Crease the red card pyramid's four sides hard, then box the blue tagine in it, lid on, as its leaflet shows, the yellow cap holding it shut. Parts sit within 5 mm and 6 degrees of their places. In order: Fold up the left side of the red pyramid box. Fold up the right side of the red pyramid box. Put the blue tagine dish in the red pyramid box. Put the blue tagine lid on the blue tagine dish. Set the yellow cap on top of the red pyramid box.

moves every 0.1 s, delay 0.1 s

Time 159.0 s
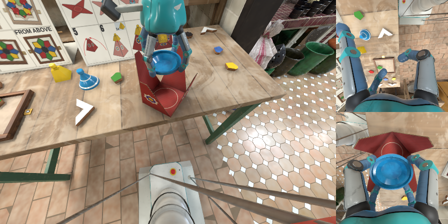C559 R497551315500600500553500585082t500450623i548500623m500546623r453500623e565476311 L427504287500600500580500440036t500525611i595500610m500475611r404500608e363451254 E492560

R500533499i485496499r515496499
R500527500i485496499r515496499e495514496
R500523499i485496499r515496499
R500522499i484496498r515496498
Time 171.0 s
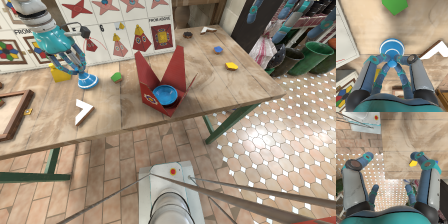C559 R558528319500600500553500585102t500443623i557500623m500558623r442500623e621455291 L420565334500600500585500448017t500515623i514500624m500485623r484500624e384485275 E492560

L503460499
L506460497
L512463496
L520465495
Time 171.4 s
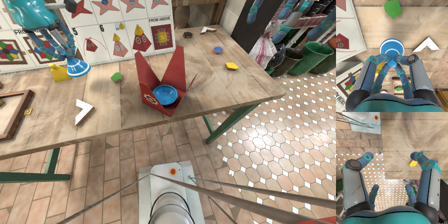C559 R558528319500600500553500585102t500443623i557500623m500558623r442500623e621455291 L422549333500600500585500448016t500515623i514500624m500485623r484500624e381477275 E492560

L528467492
L535467490
L540468489
L542470489
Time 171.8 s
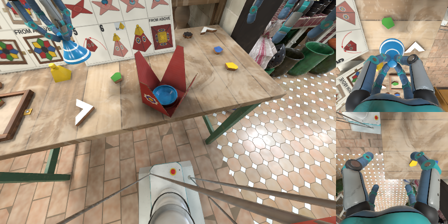C559 R558528319500600500553500585102t500443623i557500623m500558623r442500623e621455291 L433536331500600500585500448016t500515623i514500624m500485623r484500624e383472277 E492560

L544475489
L548481488
L550488487
L550493487
